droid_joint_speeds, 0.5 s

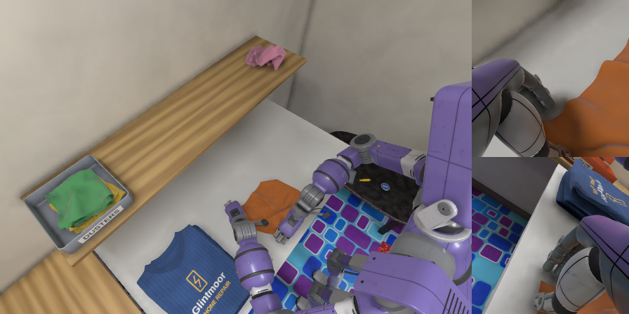R joints 75 27 -92 107 54 -40 -4, 338 93 797, 1 10 -99, 8 99 10, 28, tips 15 25 124, 21 68 126, 4 69 125, -12 69 122. L joints 54 42 -49 92 45 -41 18, 548 145 800, 6 -18 -98, -92 38 -13, 52, tips 14 -12 125, 21 -79 125, 4 -80 125, -12 -80 122. Torso joints 451. Base. Camera 305 451 1826, 36 -42 -83, -76 -65 0

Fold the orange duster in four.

[0.00, 0.00, 0.00, 0.00, 0.00, 0.00, 0.00, 0.70, 0.000, 0.000, 0.000, 0.000, 0.000, 0.000, 0.000, 0.000, 0.000, 0.000, 0.000, 0.000, 0.03, -0.07, 0.03, -0.09, -0.09, -0.02, 0.07, 0.48, 0.000, -0.002, -0.002, 0.000, 0.000, 0.000, 0.000, 0.000, 0.000, 0.000, 0.000, 0.000, 0.000, 0.000, 0.000, 0.000]
